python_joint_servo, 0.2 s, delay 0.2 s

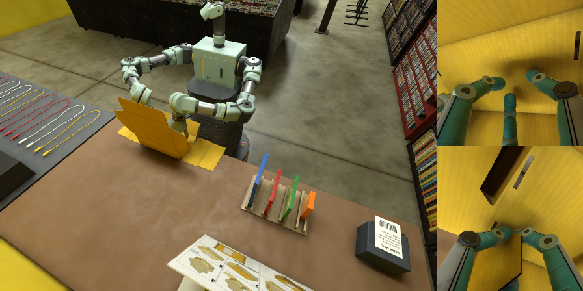R joints 97 24 -93 81 -124 105 116, 596 -127 16, 15 0 -99, 4 100 0, 0, tips 0 -7 144, 3 9 144, -5 3 145. L joints 87 16 -72 81 -128 111 134, 559 4 33, 6 -26 -96, -26 93 -27, 29, tips 0 35 152, 14 -8 147, -14 -8 146. Torso joints 213. Base. Camera 1077 484 768, -59 -27 -76, -42 91 0
right.servo_j([1.696, 0.427, -1.617, 1.418, -2.166, 1.833, 2.029])
right.gripper.move(0.000)
right.move_thumb(0.000, -0.007, 0.144)
right.move_index(0.003, 0.009, 0.144)
right.move_middle(-0.005, 0.003, 0.145)
left.servo_j([1.516, 0.287, -1.265, 1.421, -2.237, 1.932, 2.337])
left.gripper.move(0.029)
left.move_thumb(0.000, 0.035, 0.152)
left.move_index(0.014, -0.008, 0.147)
left.move_middle(-0.014, -0.008, 0.146)
torso.move(0.213)
base.move(0.000, 0.000, 0.000)

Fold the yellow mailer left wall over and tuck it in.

right.servo_j([1.671, 0.425, -1.621, 1.404, -2.163, 1.816, 2.019])
right.gripper.move(0.037)
right.move_thumb(0.000, 0.019, 0.127)
right.move_index(-0.024, -0.015, 0.115)
right.move_middle(0.028, -0.016, 0.113)
left.servo_j([1.719, 0.406, -1.303, 1.558, -2.202, 2.070, 2.261])
left.gripper.move(0.049)
left.move_thumb(0.000, 0.037, 0.147)
left.move_index(0.031, -0.018, 0.147)
left.move_middle(-0.031, -0.018, 0.146)
